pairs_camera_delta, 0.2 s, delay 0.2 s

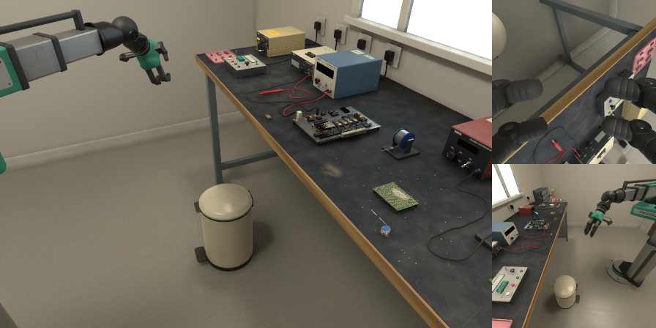R -285 -327 1214, 22 19 96, -15 -96 23, 45, tips 18 -31 131, 18 31 131, -18 31 131, -18 -31 131. Camera 1429, -3 -82 -57

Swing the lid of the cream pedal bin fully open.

position x=+1 y=+40 z=+28 rotation rx=+0.1 ry=+0.0 rz=+0.0 thumb thumb_x=+0 thumb_y=+0 thumb_z=+0 index index_x=+0 index_y=+0 index_z=+0 middle middle_x=+0 middle_y=+0 middle_z=+0 ring ring_x=+0 ring_y=+0 ring_z=+0
